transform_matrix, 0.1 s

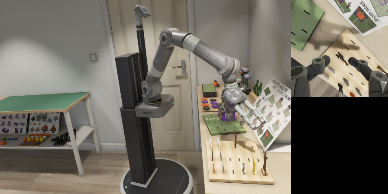R 618 -230 157, 13 8 -99, 80 -59 6, 44, tips 0 -35 176, 30 124 157, 0 32 178, -30 123 159. Base. Camera 685 -1289 649, -45 84 -31, 89 43 -12
matrix: 0.581 0.803 0.132 0.618 0.801 -0.593 0.079 -0.230 0.142 0.060 -0.988 0.157; gripper: 0.044; thumb: 0.000 -0.035 0.176; index: 0.030 0.124 0.157; middle: 0.000 0.032 0.178; ring: -0.030 0.123 0.159
base: 0.000 0.000 0.000

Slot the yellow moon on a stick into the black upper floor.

matrix: 0.696 0.699 0.162 0.635 0.698 -0.712 0.075 -0.280 0.167 0.061 -0.984 0.150; thumb: 0.000 -0.035 0.175; ring: -0.030 0.126 0.156
